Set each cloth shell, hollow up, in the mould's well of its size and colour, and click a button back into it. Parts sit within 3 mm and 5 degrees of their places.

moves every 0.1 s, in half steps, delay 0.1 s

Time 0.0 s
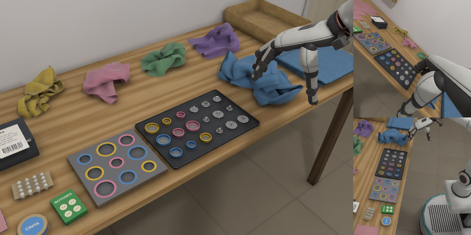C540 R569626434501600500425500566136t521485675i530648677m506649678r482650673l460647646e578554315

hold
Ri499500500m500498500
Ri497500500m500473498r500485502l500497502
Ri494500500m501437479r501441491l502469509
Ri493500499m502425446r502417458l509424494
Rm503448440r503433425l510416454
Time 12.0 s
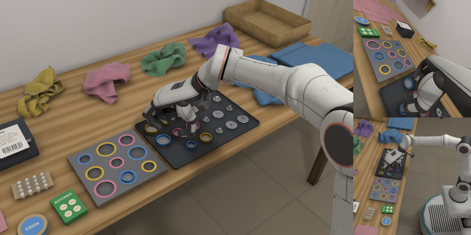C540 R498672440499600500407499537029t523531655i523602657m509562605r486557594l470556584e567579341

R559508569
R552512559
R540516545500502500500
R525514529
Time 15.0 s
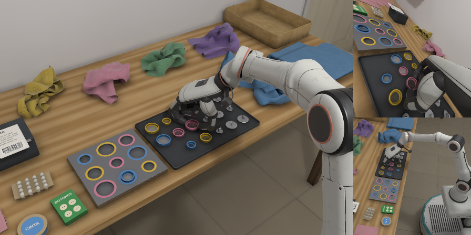C540 R513681457500600500408500539022t524536655i524597656m509561597r486557587l471556578e568584352

R465454461m500500496r499501496l500501497
R444468439m500500496r499501496l500501497
R434480424m500501496r499501496l500501497
R427488419
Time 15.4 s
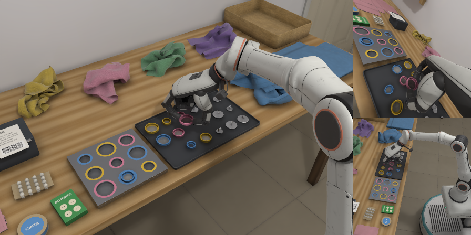C540 R504673447500600500408500539022t523536655i524597657m509561592r486558582l470558574e567580342

R427492419m500502498r500502498l500501499
R427494419
R427496419
R429498421r499502499
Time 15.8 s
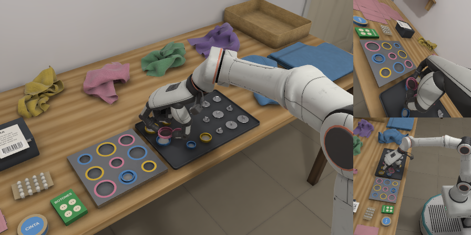C540 R488672430500600500408500539023t523536655i524597657m509564589r486559580l469559573e566577332

R429498421
R427498419
R427500419498500501500
R429502421
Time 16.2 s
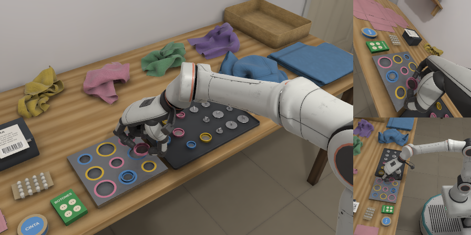C540 R472672412500600500408500539023t523536655i524597657m509564589r485561580l469559572e565576326

R430504422
R436506431
R449510443
R464512460498500501500
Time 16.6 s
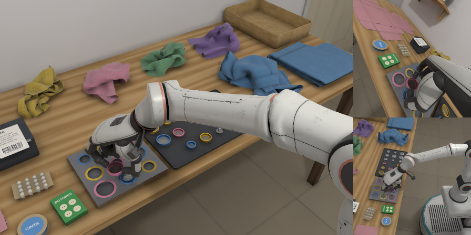C540 R457673396500600500408500539023t523536655i524597657m509564589r485561580l469559572e563575323

R480512475
R491508487
hold
hold
